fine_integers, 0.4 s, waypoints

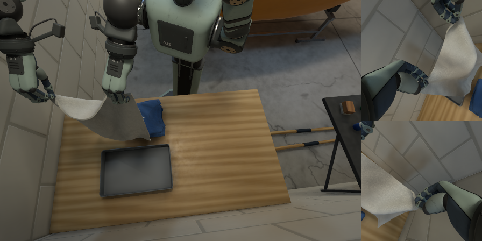R 550 -199 561, 0 0 -100, 95 30 0, 0, tips 13 38 102, 18 43 104, 3 47 105, -10 42 102. L 481 -28 560, -1 0 -100, -100 -2 1, 0, tips 13 -38 102, 18 -49 104, 3 -50 104, -11 -47 102. Base. Camera 650 192 982, -34 -9 -94, -35 94 3
55043,-19939,56120,18575,25297,12,0,1265,3787,10215,1822,4330,10389,313,4718,10544,-1037,4204,10235,48118,-2781,56029,22388,-21932,-35,0,1264,-3817,10157,1820,-4876,10432,290,-4956,10366,-1051,-4658,10229,0,0,0

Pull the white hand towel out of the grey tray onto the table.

54817,-19575,56277,18560,25277,-2,0,1450,4713,9801,1676,3816,10208,379,4318,10336,-1037,4198,10236,47905,-2402,56136,22384,-21924,15,0,1419,-4608,9854,1745,-4128,10148,323,-4844,10354,-1052,-4651,10230,-8155,8985,741
